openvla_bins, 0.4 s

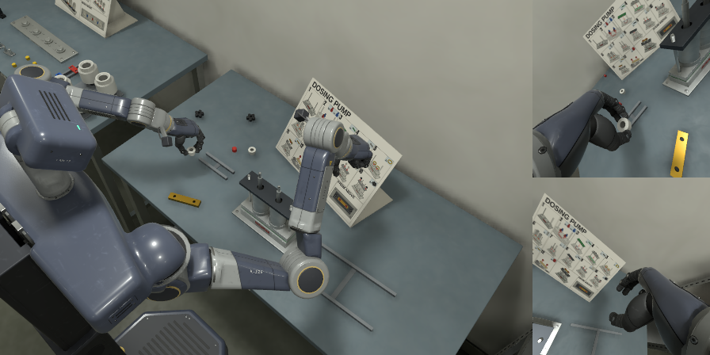R 200 -28 1142, 1 61 79, 79 -49 37, 43, tips 15 18 125, 23 76 126, 6 76 126, -10 40 66, -21 39 59. L -239 -89 1432, 0 60 80, -87 40 -30, 21, tips 15 -28 124, 24 -63 126, 6 -64 125, -10 -43 56, -22 -42 51. Base. Camera 2123, 0 -61 -79

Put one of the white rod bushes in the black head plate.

128 128 128 128 128 128 115 128 128 128 128 128 128 128 128 128 128 128 128 128 128 128 185 140 78 128 133 136 15 128 128 128 128 128 128 128 128 128 128 128 128 128 128 128 128 128 128
